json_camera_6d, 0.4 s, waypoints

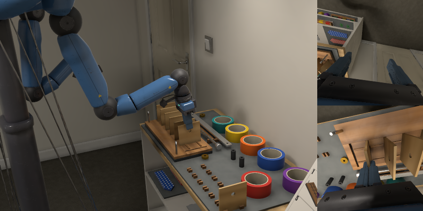R 129 87 1646, 20 89 40, -33 -33 88, 5. L -300 -93 2020, 39 81 44, -33 -33 88, 94. Base. Camera 814, -7 -93 -37
{"right": {"position": [0.129, 0.087, 1.646], "rotation": [-0.921, 0.310, -0.235, -0.335, -0.325, 0.884], "gripper": 0.005}, "left": {"position": [-0.300, -0.093, 2.020], "rotation": [-0.860, 0.489, -0.146, -0.335, -0.326, 0.884], "gripper": 0.094}, "base": [0.000, 0.000, 0.000]}

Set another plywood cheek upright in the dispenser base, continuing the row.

{"right": {"position": [0.133, 0.093, 1.650], "rotation": [-0.927, 0.279, -0.249, -0.335, -0.322, 0.885], "gripper": 0.000}, "left": {"position": [-0.300, -0.093, 2.020], "rotation": [-0.860, 0.489, -0.146, -0.335, -0.326, 0.884], "gripper": 0.094}, "base": [0.000, 0.000, 0.000]}
